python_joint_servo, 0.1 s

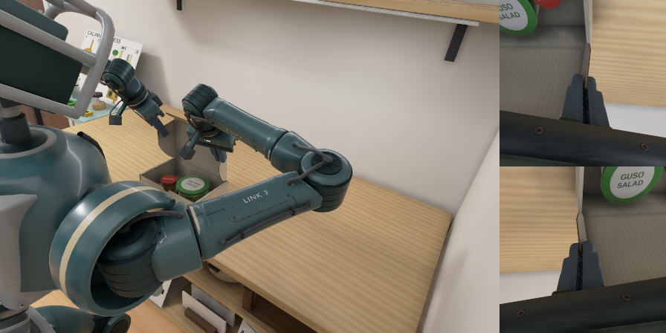R joints 101 32 -81 119 -104 89 71, 446 -52 167, 49 12 -86, -27 96 -1, 3. L joints 138 49 -124 126 -90 60 61, 447 166 165, 50 -12 -86, 25 97 1, 3. Torso joints 271. Base. Camera -145 -535 597, 72 47 -51, 59 -81 8
right.servo_j([1.757, 0.552, -1.420, 2.072, -1.821, 1.556, 1.244])
right.gripper.move(0.003)
left.servo_j([2.406, 0.853, -2.160, 2.203, -1.577, 1.051, 1.058])
left.gripper.move(0.003)
torso.move(0.271)
base.move(0.000, 0.000, 0.000)

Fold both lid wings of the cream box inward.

right.servo_j([1.788, 0.414, -1.457, 2.009, -1.841, 1.694, 1.583])
right.gripper.move(0.006)
left.servo_j([2.422, 0.686, -2.159, 2.187, -1.594, 1.141, 1.471])
left.gripper.move(0.007)
